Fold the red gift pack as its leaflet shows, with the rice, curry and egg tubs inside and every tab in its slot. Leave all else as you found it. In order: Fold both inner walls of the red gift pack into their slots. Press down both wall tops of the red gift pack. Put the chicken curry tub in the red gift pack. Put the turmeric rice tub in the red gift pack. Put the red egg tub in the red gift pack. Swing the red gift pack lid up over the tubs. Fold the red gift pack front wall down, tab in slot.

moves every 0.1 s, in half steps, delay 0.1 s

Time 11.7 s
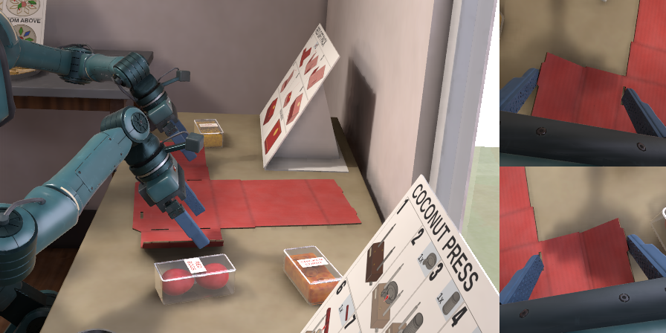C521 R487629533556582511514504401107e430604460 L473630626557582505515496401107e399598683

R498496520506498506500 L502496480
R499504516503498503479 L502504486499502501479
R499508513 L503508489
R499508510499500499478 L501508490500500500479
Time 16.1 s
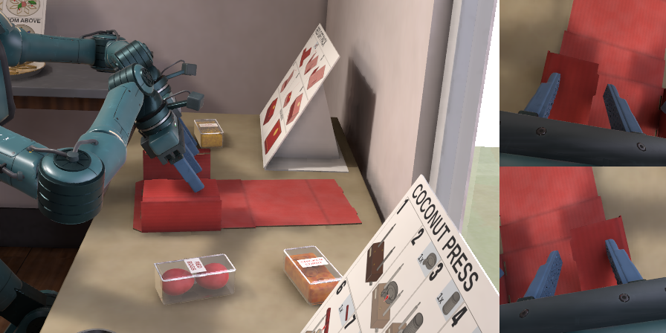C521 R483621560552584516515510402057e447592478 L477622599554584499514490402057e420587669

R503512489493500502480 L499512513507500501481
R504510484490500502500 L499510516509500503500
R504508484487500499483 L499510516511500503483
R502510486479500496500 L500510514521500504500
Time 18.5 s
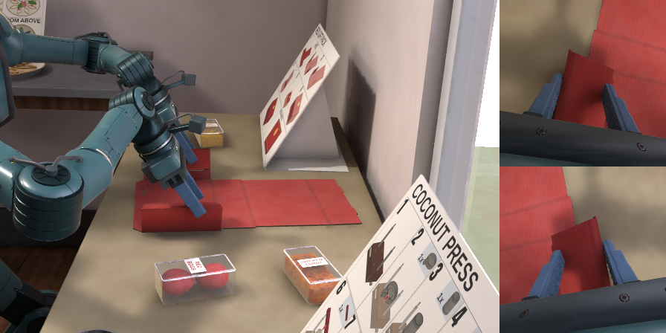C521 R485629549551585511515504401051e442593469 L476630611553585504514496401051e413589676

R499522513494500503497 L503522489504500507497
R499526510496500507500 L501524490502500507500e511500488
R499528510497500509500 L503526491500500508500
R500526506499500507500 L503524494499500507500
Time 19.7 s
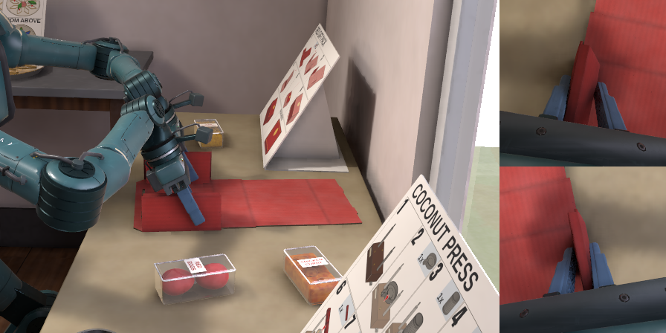C521 R484637551547588498514490401013e446595479 L476638607545588514514509401030e420590668

R500504489533500503500e467504441 L498504514470500496490
R501502490535500503500 L499504510467500497490
R501500493535500503500 L499504507466500495491
R503498494534500505500 L499504504466500495500
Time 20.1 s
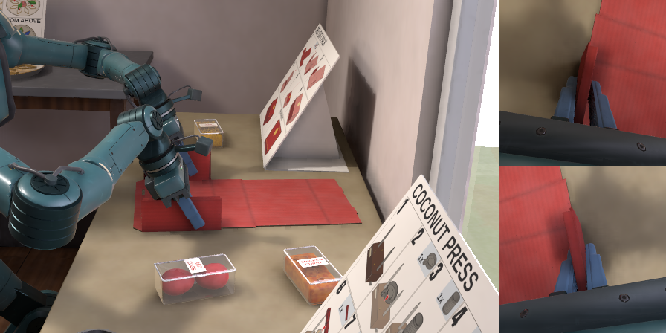C521 R484638549544587521515517402010e437597465 L476637610548587492514483402014e408593679

R501498496531500505500 L499504504470500496500
R501498499520500502500 L500502500482500496500
L500500500
hold
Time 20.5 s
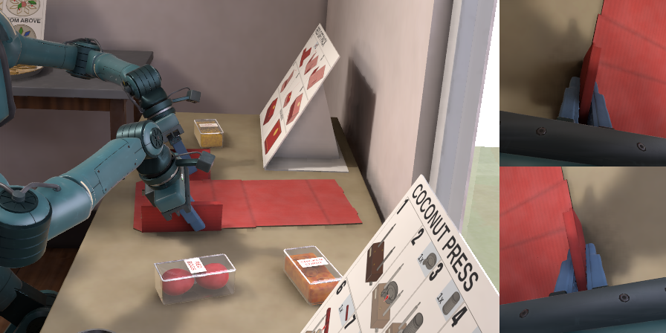C521 R484638549542583537514535407010e433598459 L476638611551583477513466407010e402594683

hold
R500500500487500499500 L501500499513500501500
R500500503476500496500 L501500496524500504500
R500500506469500495500 L501500496531500505500
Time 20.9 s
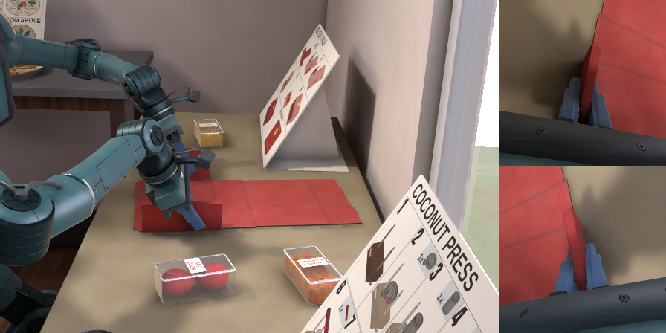C521 R485638549543585530514526404010e435598462 L476638610550585484514474404010e405594681

R500502506466500495500 L501500496534500505500
R499502504464500494500 L501502496537500502500
R499504504467500491500 L501504496534500499500e543486464
R499510504481500488500 L501510499522498494500
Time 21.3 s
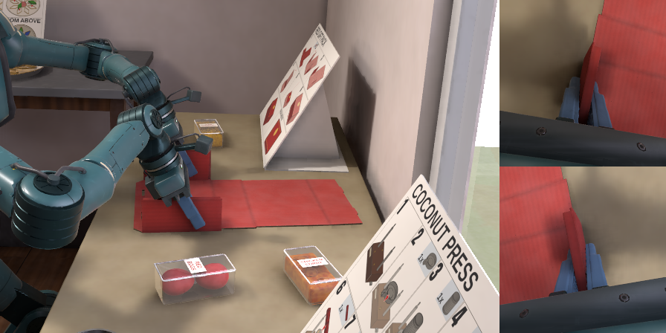C521 R485638550548588508515501401010e442596472 L476638610548587506514499401010e415591673

R499516501494500489504 L500514500510500490504
R499514501498500493500 L499514499
R496516502 L499514499501500499500
hold
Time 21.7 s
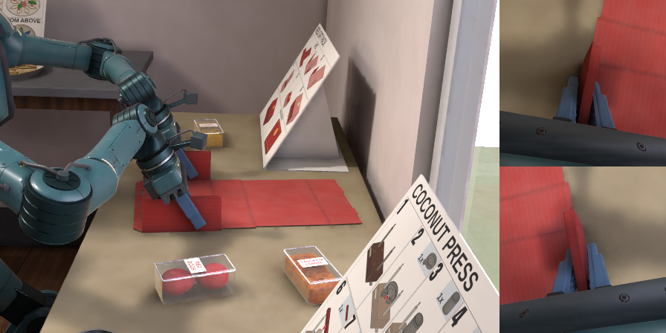C521 R485638550552585506515497401014e443597473 L476639609551586509514502401014e416591672

R497512497500500497512 L500510500501500496512
R497502497503500494500 L499498501501500493500
R498488496503500491518 L499486501500498492518
R501472493503500491500 L499470504498498490500
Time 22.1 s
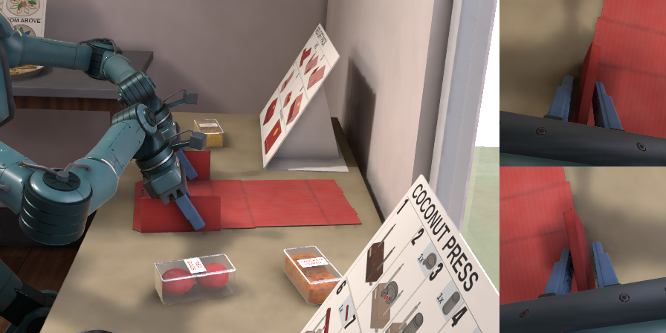C521 R484637550552585507515498401034e442597472 L476638609552585509514502401034e415591673

R501462493504500493500 L500462506497500492500
R501474496 L500474506
L500492503500500497500
R500500500501500499500
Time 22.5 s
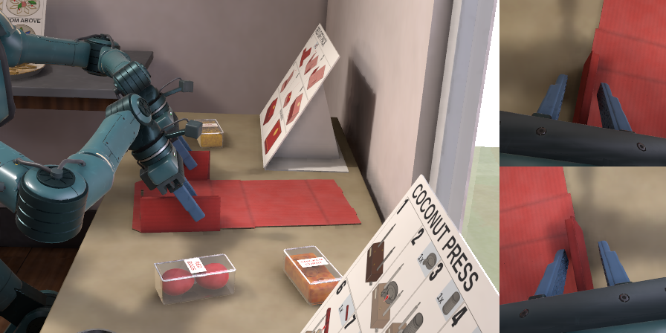C521 R484632549555583508515500401040e442595471 L476632610555583508514500401040e414590674

hold
hold
R504462498500502500500e509476503 L500462503500502500500
R508428494499506499503e514460502 L502428507500506500503
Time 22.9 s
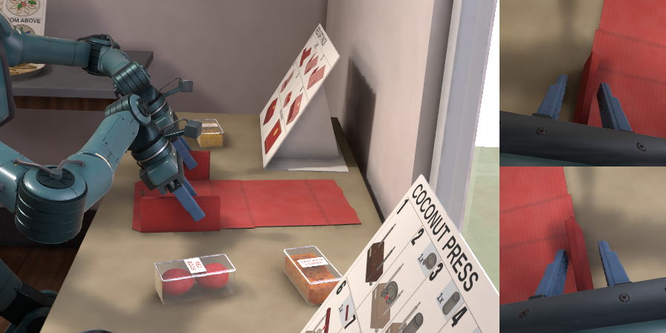C521 R485629549555583508514500401040e443593470 L476629611556583508514500401040e414588675

R518436484499514499500 L502436518500514500500
R529466472499524499508 L504466534500522500506
R540484464499532499500 L505486544500530500500
R544492459498534496504 L505494549500534500504
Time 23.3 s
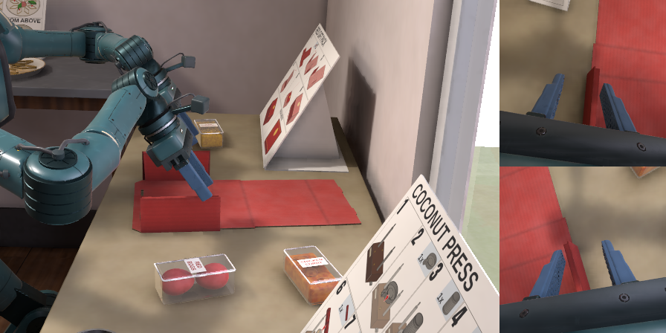C521 R490620543557582498498499400049e445588472 L477620617557582499498500400048e407583682

R548498455498536496500 L505500552499536501500
R547500456497538497505 L504500554499536501504
R546498458497538497500 L503500552500536500500
R544498456497536497504 L504500554500536500504
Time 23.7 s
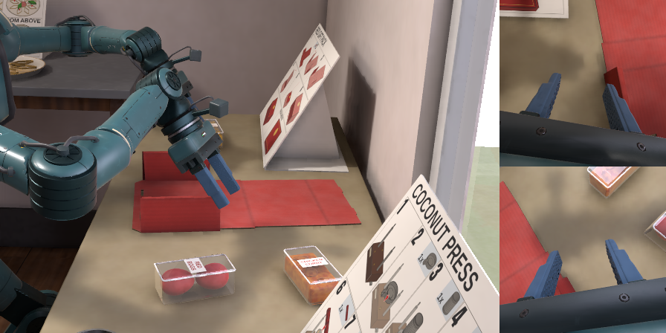C521 R501619534556581481470498405058e446588474 L478620629554583484471500404056e394582690

R546498455498536496500e509488514 L504498554500536500500
R546498458498536496505e510474512 L503498552500536500504
R543496458498536496500e512474517 L503500552500538500500
R544496456497536497504e512482522 L503500552500538500505
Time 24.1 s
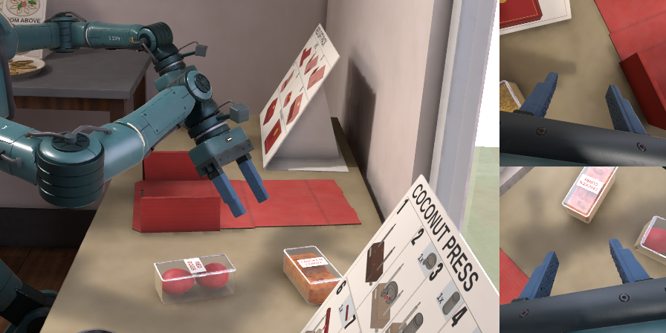C521 R511618524550579465445498416067e448584477 L478619641548582469447499415064e386581694

R543498458497536497500e512484525 L503498552500538500500
R543498458498538496505e512484528 L501498554501536499504
R543498458498536496500e514484532 L501500554501536499500
R543498458498536496505 L503500555500538500504
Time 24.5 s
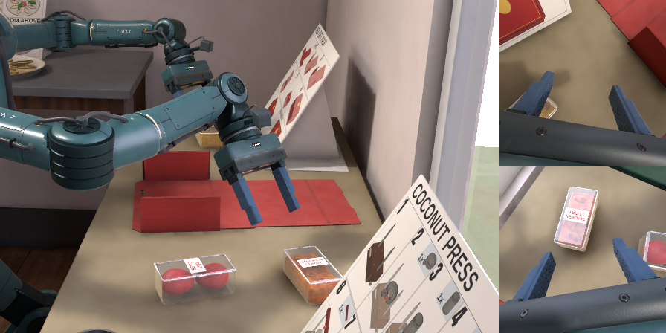C521 R520618515540577451424498435076e451580484 L479619652538582458426500433073e385581694

R541498459498536496500 L501500554500538500500
R543498461499536499504 L500498555500536500504
R543498461497536497500 L501498554500536500500
R539498462498534496500 L503498558500536500504
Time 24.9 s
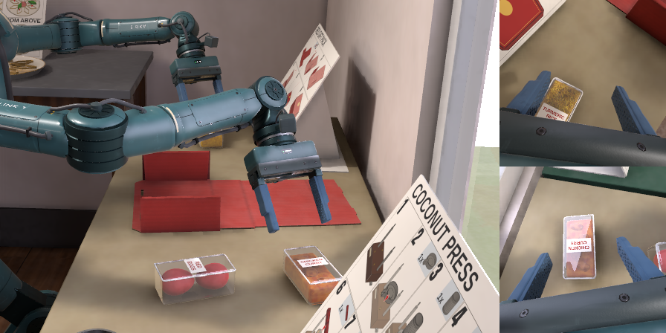C521 R530618506526576440409499459085e454578496 L479618665525582448410500456081e390582692

R522498477500520497500 L501500557501536499500
R507498493499506499500 L500498552501534499500
L501498531500522500500
hold
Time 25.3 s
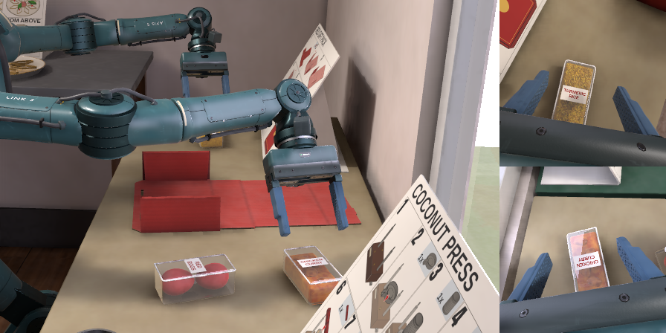C521 R533617503521575438405500467085e454577502 L479618675513581443403500478085e399581687

L500502503
hold
R500508500500500500496
R501544501
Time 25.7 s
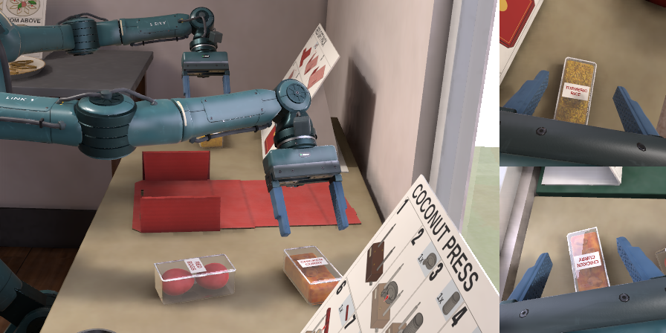C521 R533618503521575438406500467083e454578502 L479618675513582444402500478085e400581687

R501578501500498500494
R501578501
R501556501500500500494
R500528500
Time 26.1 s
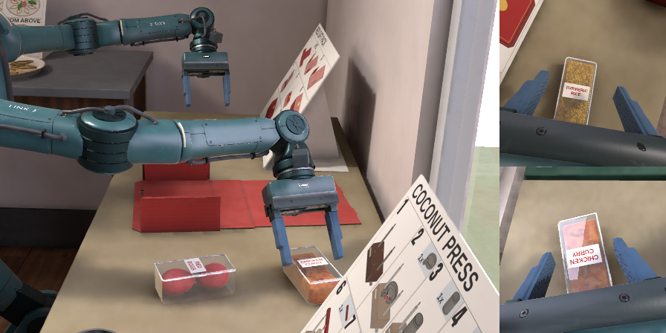C521 R533631503522575438406500467072e454583503 L479618675513582444402500478085e400581687

R500510500
hold
R500500500500498500494
hold
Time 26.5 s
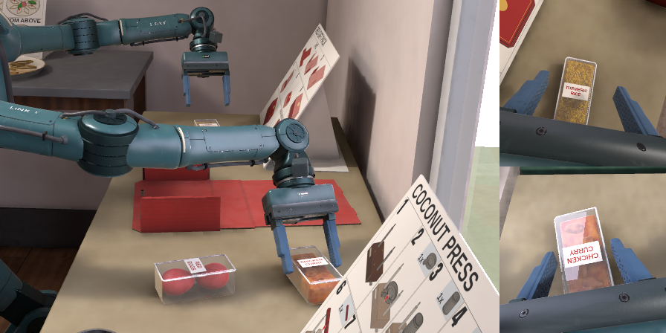C521 R533634503522575438406500466064e454585504 L479618675513582444402500478085e400581687

R500500500500500500494
hold
R499500501500500500494
R500500500
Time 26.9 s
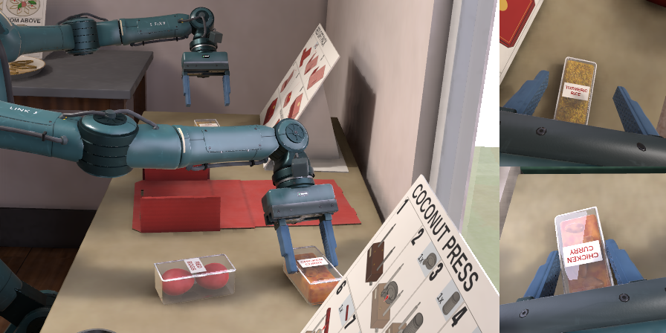C521 R533634503522575438406500466056e454585504 L479618675513582444402500478085e400581687

R500500500500500500494
hold
hold
hold
R500460500
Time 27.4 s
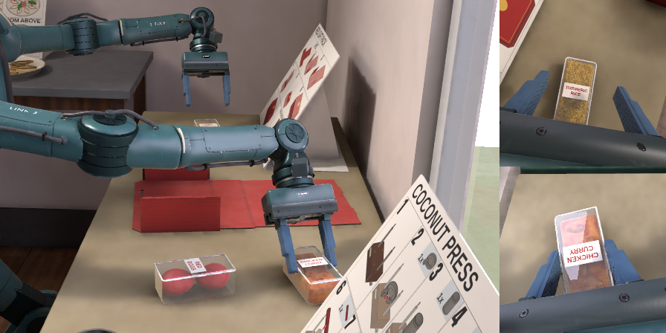C521 R533634503522575438406500466056e454585504 L479618675513582444402500478085e400581687

R500420500
R499402501
R496414507500498500500
R484440523500488500500
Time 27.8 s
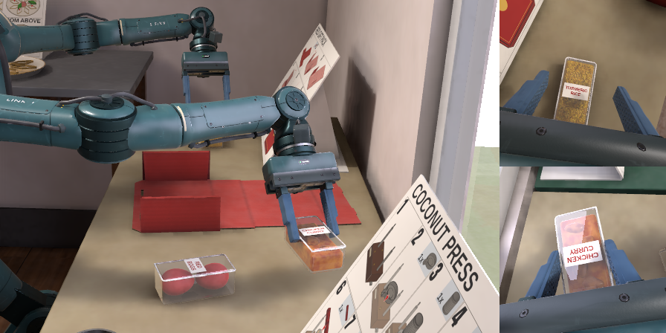C521 R533616504523575438406500466056e454577501 L479618675513582444402500478085e400581687

R467464543500476500500
R456486555500470500500e493488446
R452498562500468500500
R449502565500466500500
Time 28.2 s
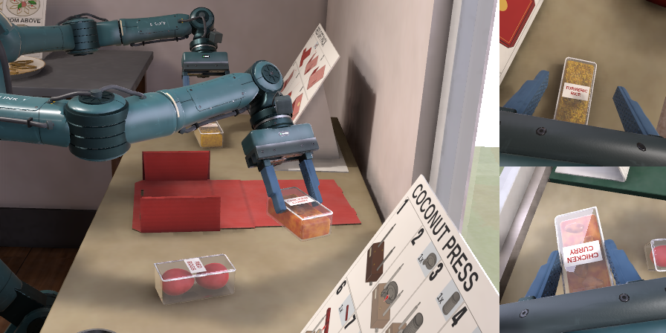C521 R525611513534575443414500449056e453575493 L479619675513582444402500478085e400581687

R448500566500466500500e495494476
R448500566500466500500e497484483
R449500568500464503500e497488489 Le501494501
R449502568500464503500e500498497
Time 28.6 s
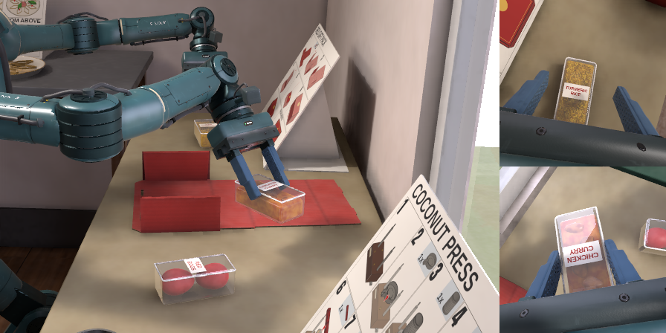C521 R514611527547575454430500429056e452573487 L479618675513582444402500478085e400580687

R449502568500466500500 L500500500
R448498566500466500500
R446500568500466500500
R448500569500464500500
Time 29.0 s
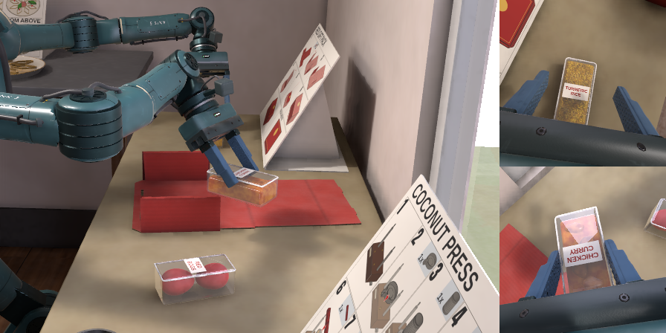C521 R501612544558575470454500411056e452573487 L479618675513582444402500478085e399580688

R448500569500464500500
R446498568501466501500
R445498569501466501500
R446500568500466500500e505494524 Le500502500
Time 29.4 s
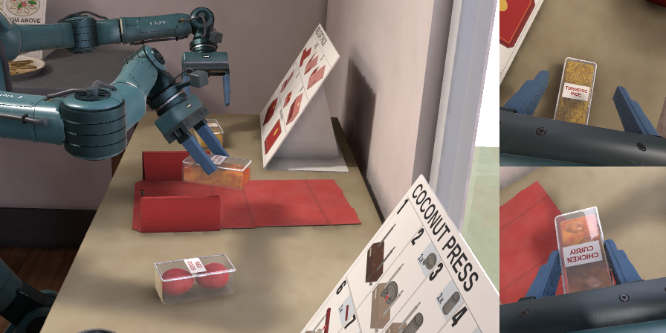C521 R490612559564576486479500402056e453573491 L479618675513582444402500478085e399580688

R446500568500466500500e505492530
R445498566500466500500
R446500565500466500500
R456510555500472500500
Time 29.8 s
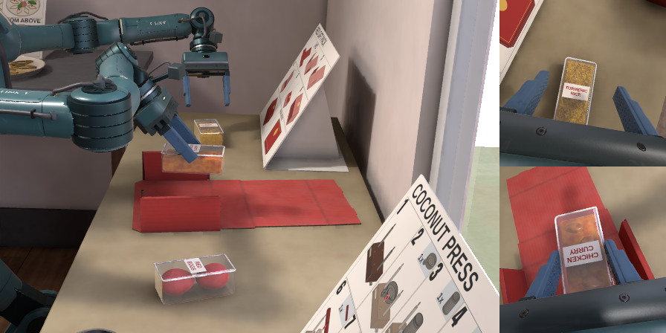C521 R478612573565576503505500400056e454572497 L479618675513582444402500478085e399580688

R467520540500478500500
R484516520500488500500
hold
hold
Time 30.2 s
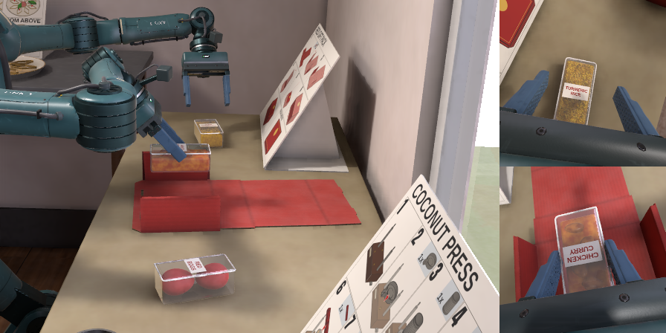C521 R473615579565576510515500401056e454574500 L479618675513582444402500478085e399580688

hold
R500528500 L503542503500498500496
R500556500 L506582506
R500568500 L506582506500498500494
R500564500 L503556503
